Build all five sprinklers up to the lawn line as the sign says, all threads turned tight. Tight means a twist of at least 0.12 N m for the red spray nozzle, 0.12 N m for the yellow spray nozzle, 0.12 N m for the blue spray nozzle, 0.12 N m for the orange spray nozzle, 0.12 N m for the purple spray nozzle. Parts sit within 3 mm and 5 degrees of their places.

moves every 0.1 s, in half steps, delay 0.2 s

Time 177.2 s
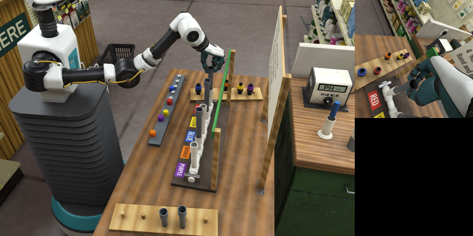C541 R529666520500600500590500545016t514528624i525559625m503559624r490543556l478542551e444663512

R494496502t502520494i498490497m501492497
R492494502t500499500i500499500m500499500
Rt500498500i500502500m500501500
R494492502t500496500i500503499m499503499
R494478502t501491500i501512499m500510499r500499502l500499501
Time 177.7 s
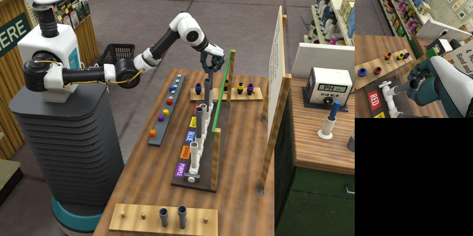C541 R528666520500600500589500545019t514526624i525561626m503561625r490543556l478542551e444663512

R496458502t501489500i499517499m501517499r500496504l501497503
R496430498t501493500i499513500m503513500r500499505l500498505
R496408492500502500500i498505500m503506501r500499503
R494394480500506500500m502500501r500501504l500500502
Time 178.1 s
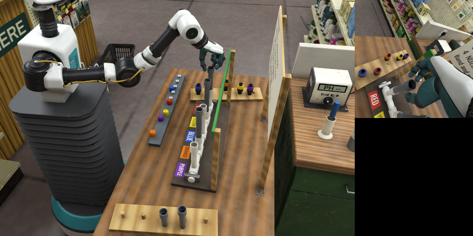C541 R528659520500600500589500545046t515516624i525577625m504577624r490541560l479539554e444657512

R492392466500508498500l500501503
R487402448500512498500r500501503
R485414430500516498500r500500502l500500502
R483436410502520498500
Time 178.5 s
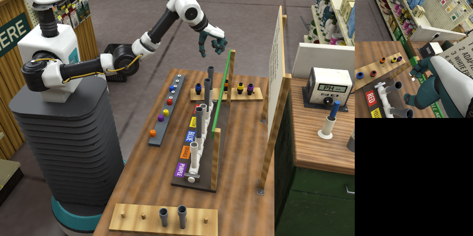C541 R527638513501600500592499540046t515516624i524577625m506577625r490542564l478540558e445640506

R481458398502524498500r500499501
R481480392500524498500l501500501
R479496390500526496500r500499501
R479510392500526496500
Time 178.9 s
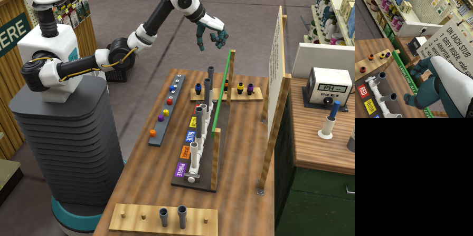C541 R524629496502600501596498527046t515516624i524577625m506577625r490541565l478540559e445635496

R479518394500524498500l500499501
R477522394498524498500
R477524394498524498500
R475526394500524498500
